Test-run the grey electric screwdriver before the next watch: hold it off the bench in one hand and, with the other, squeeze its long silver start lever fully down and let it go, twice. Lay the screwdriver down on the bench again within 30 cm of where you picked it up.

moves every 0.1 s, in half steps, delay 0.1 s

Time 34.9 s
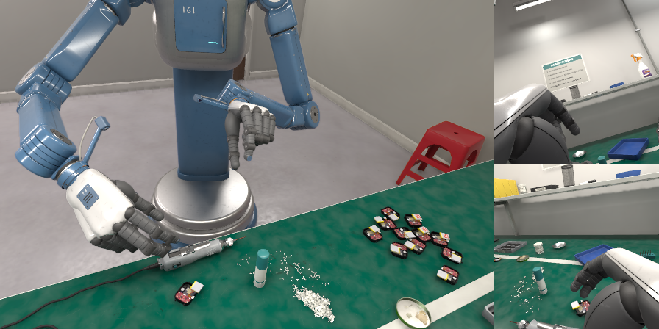C535 R463634376565573522542490410075t521518677i534614678m509615678r486557594l470555585e358604486 L505614417499559419462575555030t521469677i522397678m509438605r486443593l469445584e571647552

hold
hold
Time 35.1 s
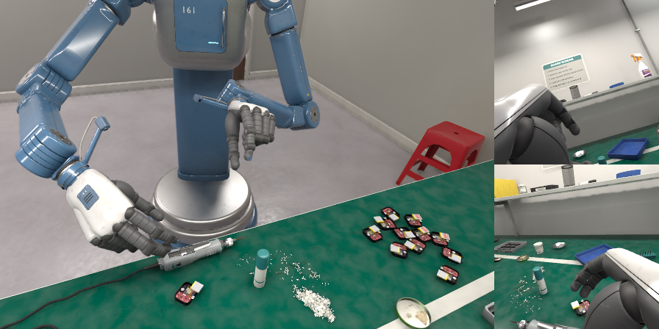C535 R463634376565573522542490410075t521518677i534614678m509615678r486557594l470555585e358604486 L505614417499559419462575555030t521469677i522397678m509438605r486443593l469445584e571647552

hold
hold
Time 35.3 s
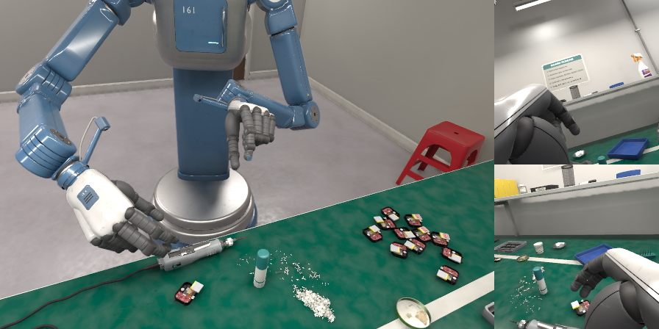C535 R463634376565573522542490410075t521518677i534614678m509615678r486557594l470555585e358604486 L505614417499559419462575555030t521469677i522397678m509438605r486443593l469445584e571647552

hold
hold
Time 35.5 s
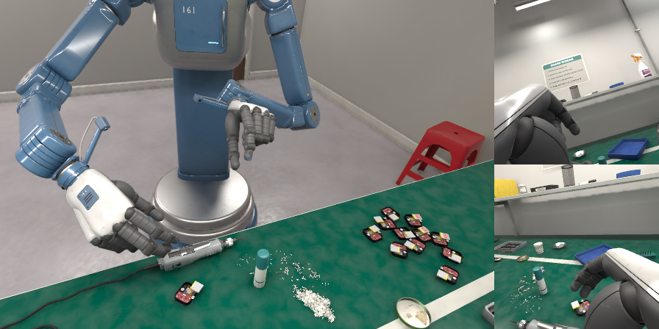C535 R463634376565573522542490410075t521518677i534614678m509615678r486557594l470555585e358604486 L505614417499559419462575555030t521469677i522397678m509438605r486443593l469445584e571647552

done
